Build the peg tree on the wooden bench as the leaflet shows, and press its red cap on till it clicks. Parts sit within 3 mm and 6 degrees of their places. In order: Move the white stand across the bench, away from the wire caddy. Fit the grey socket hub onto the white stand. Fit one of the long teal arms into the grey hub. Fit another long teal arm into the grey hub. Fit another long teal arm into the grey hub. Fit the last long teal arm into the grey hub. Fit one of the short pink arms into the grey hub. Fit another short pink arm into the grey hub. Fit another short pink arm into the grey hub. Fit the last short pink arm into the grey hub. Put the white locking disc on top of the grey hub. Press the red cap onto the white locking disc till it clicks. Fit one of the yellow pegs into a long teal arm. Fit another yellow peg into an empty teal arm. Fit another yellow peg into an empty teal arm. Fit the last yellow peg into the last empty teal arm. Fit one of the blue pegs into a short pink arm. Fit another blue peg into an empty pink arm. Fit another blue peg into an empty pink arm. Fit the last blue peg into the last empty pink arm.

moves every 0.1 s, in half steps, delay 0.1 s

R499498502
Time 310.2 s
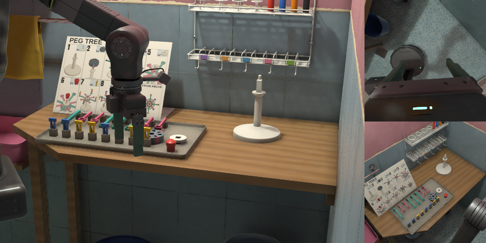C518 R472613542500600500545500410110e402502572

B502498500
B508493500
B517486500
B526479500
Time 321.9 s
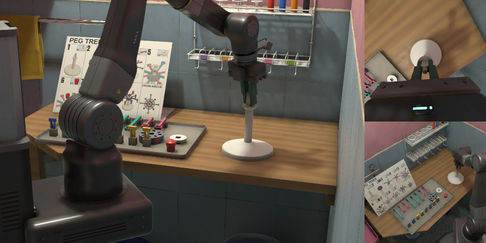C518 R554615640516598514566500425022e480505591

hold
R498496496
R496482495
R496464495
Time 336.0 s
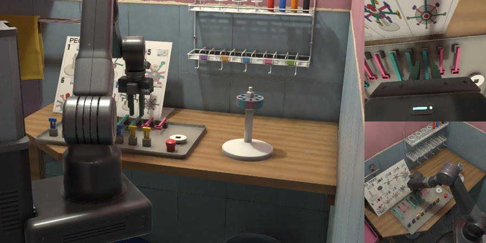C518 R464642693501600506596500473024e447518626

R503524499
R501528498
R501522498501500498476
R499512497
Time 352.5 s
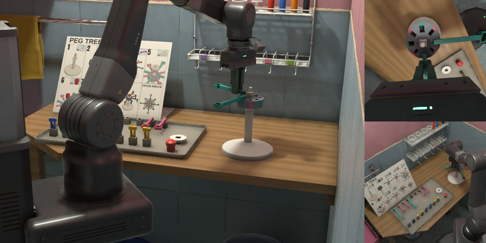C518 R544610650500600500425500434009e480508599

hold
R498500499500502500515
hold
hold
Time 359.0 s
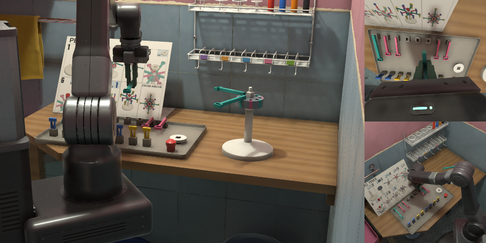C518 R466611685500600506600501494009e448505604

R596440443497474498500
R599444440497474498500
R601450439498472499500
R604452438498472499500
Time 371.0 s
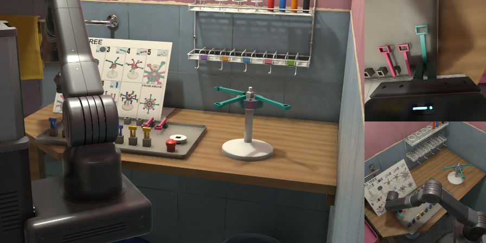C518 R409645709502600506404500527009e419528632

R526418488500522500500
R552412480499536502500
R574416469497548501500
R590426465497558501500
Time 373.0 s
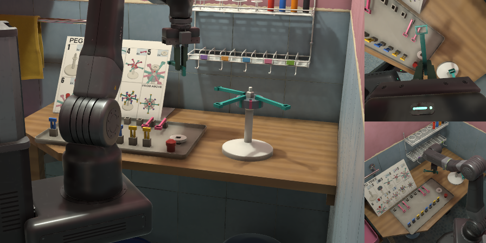C518 R504597672500600498595500531009e461503598

R613488455503580499500
R614492454500574500500
R613496455500570500500
R613500455501566498500
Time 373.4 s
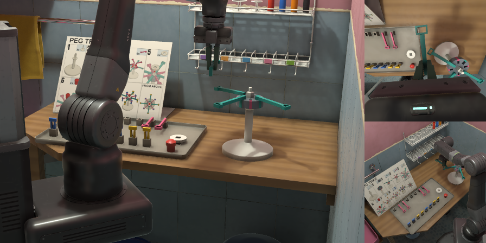C518 R532595661499600499594501465009e474506598

R611504454501560498500
R604510457501550498500
R592520462499538497500
R567528473499522497500
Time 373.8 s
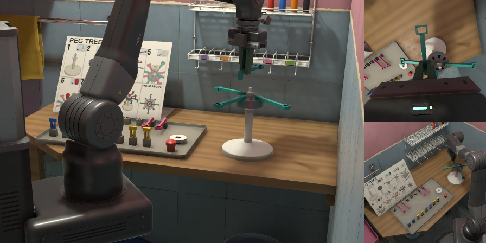C518 R553596653499600500574501432009e483509599

R541534482501508498500
R518530490
R503522495
R498512499
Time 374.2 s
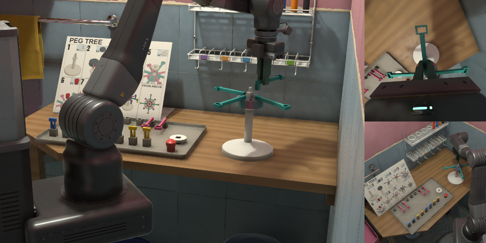C518 R564603649500600500566500425009e490513601

R497508501
R498504499
hold
hold
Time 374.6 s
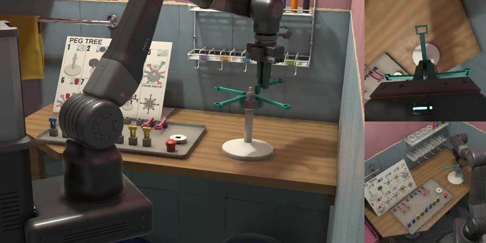C518 R564605649500600500567500425009e491513601

hold
hold
R497498498
R494496499
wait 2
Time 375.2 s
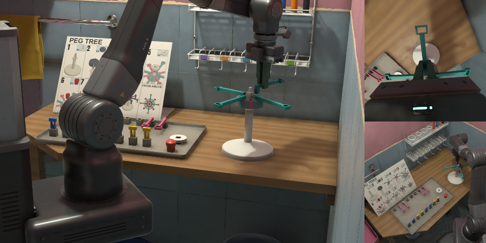C518 R563605649500600500567500425009e491513601

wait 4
R499500497
R498504496499502502500
R498508496
R498510499
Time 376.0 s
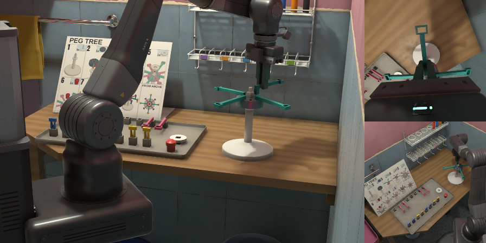C518 R563606649499600500566500425009e491513602

R498510499
R499510497
R499510497
R498510499
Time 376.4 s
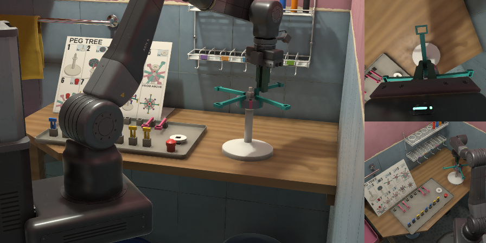C518 R563608649499600500566500425009e491514602

R498510499
R498510499
R499508497
hold
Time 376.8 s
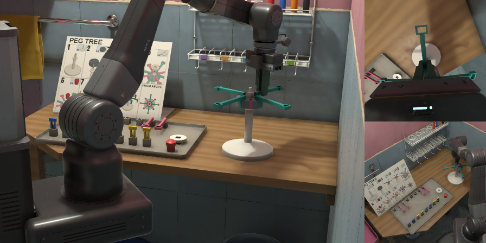C518 R563611649499600500566500425009e492514603

hold
R498500499500500500515
hold
hold
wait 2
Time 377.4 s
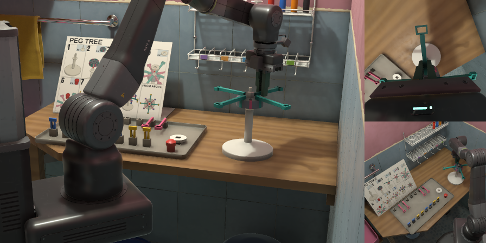C518 R563611649499600500566500425017e492515603

hold
R499496497
R499488497
R498474499
R485460505501498498500
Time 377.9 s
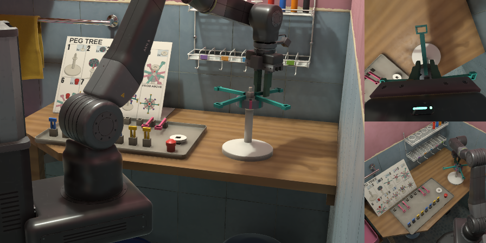C518 R563610649499600500566500425024e492514602

R469450514501496498500
R440456527500492500500
R413468541500486500500
R396486550503482499500
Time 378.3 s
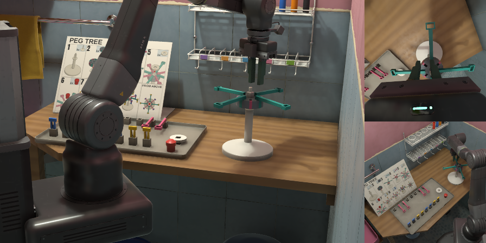C518 R554601654500600500569500428024e483509601

R393498551503482499500
R394508549503480499500
R395516552503478499500
R396524550503476499500
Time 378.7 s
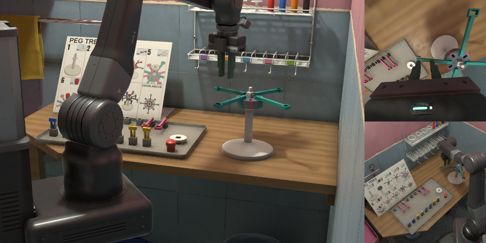C518 R531601665501600502579500439024e471506601

R397532548503476499500
R401540546503476499500
R405548546503476499500
R411558545503478499500
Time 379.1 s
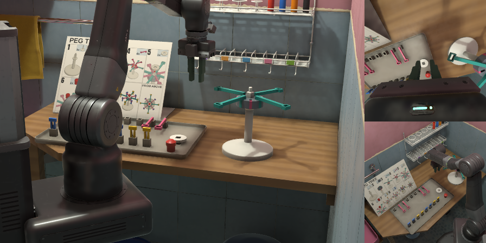C518 R509609676502600503589500454024e464507606

R415568541503480499500
R427578533503482499500
R440588527503484499500
R457586518503488499500
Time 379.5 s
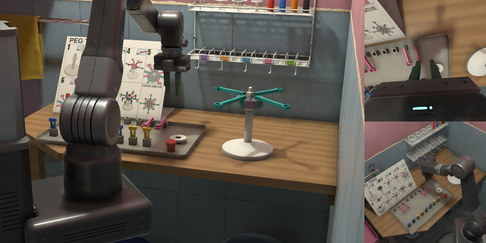C518 R491625685502600505595499468024e459512616

R475576511502492501500
R489556503502496501500
R497536501
R498518499
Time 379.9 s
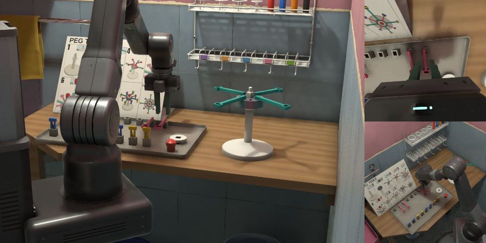C518 R487639687502600505596500473024e459516623

hold
R499500497
hold
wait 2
R499512497
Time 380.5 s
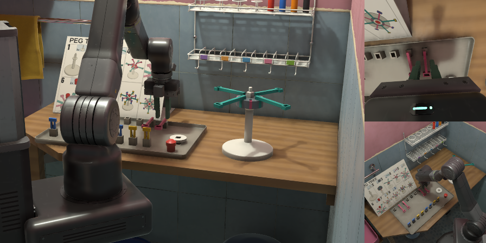C518 R486642687502600506596500473024e459517624

R499524497
R499528497
R499522497500500500476
hold
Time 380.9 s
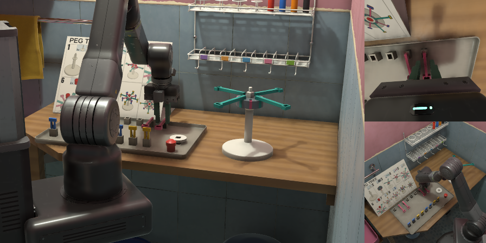C518 R486647687502600506596500473024e459519627

R501502498
hold
hold
hold
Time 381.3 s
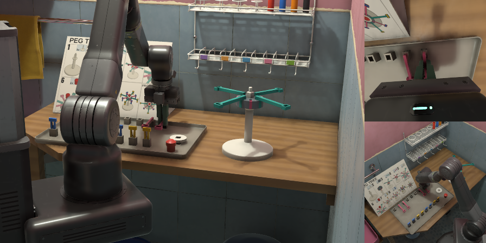C518 R486648687502600506596500473006e459520628

hold
R498496499
R498490499
R499474497
R500454496
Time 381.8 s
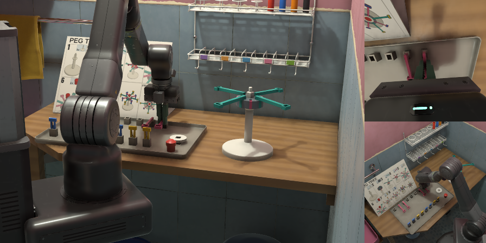C518 R486645687502600506596500473006e459519626

R505432491500508500500
R514414485500520500500
R530404473499534502500
R545402459497546501500
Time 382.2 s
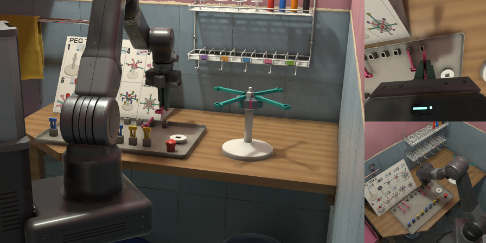C518 R490628684502600505591500459006e459511615

R559408447497556501500
R568418440496562502500
R574430434498566503500
R576438431497568501500
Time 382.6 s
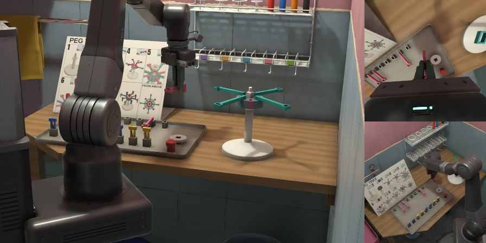C518 R502612674502600503569501427006e461506604

R581444427496568502500
R583452426498566503500
R587462424499560502500
R585470423499554502500
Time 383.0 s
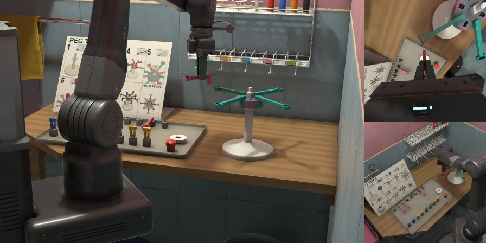C518 R520601658501600501525501403006e465502594

R581482427499544502500
R574498434500534500500
R555516451498518499500
R533528471498506499500
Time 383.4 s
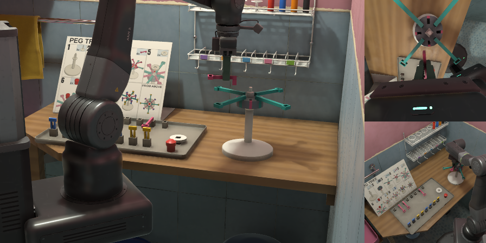C518 R538599642500600500494500400006e472502589

R514528488
R503522495
R498514496
R498508499
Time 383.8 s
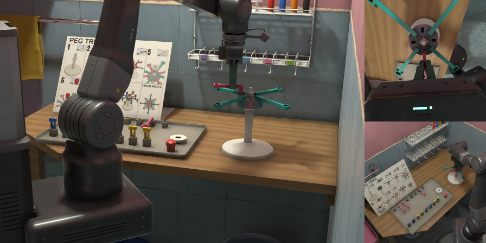C518 R540604641500600500494500400006e474503591

hold
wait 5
R499500497
R499504497
R498506499
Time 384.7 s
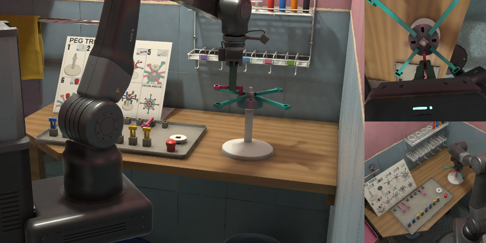C518 R540605641500600500494500400006e475503591

R498508499
R498510499
R499510497
R498510499
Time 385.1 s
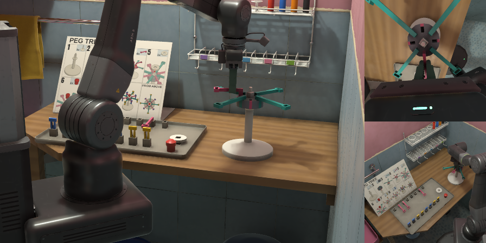C518 R540607641500600500494500400006e475504592

R498510499
R498510499
R499510497
R499510497502500501500
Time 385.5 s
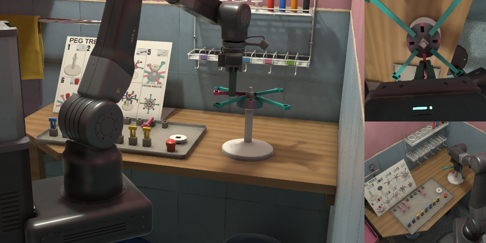C518 R540610641500600500494500400006e476504593

hold
hold
hold
R498500499500500500518
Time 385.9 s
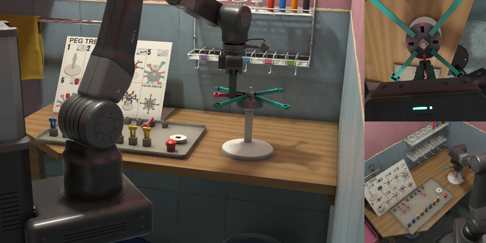C518 R540611641500600501494501400006e476504593

hold
hold
hold
R499498497
R499488497
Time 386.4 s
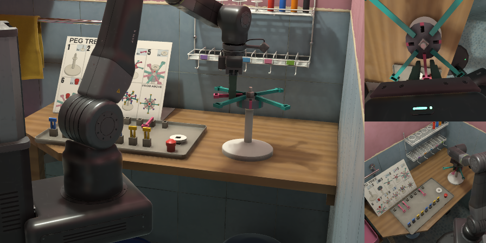C518 R540611641500600500494500400024e477504593

R498474499
R487464506500496500500
R470458519500490500500
R444470539499480497500
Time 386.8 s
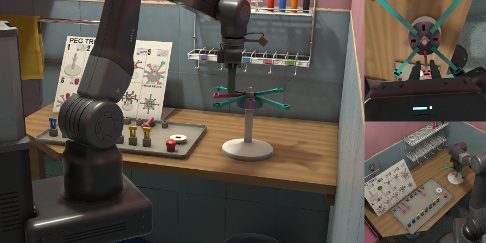C518 R537604643500600500498500400024e473503591

R421488558499466497500
R408506569501454498500
R404518571501446498500
R404528571501440498500
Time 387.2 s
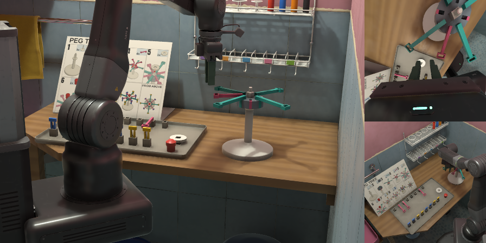C518 R521604655501600500524500403024e467502592

R405534569501438498500
R408540569503436499500
R411546568504434498500
R413554565504436498500
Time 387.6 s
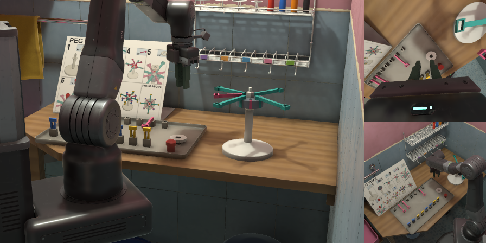C518 R501612671503600502566500425024e461504600

R414560563503440499500
R421570558503446499500
R429576553504454500500
R443576541503466502500
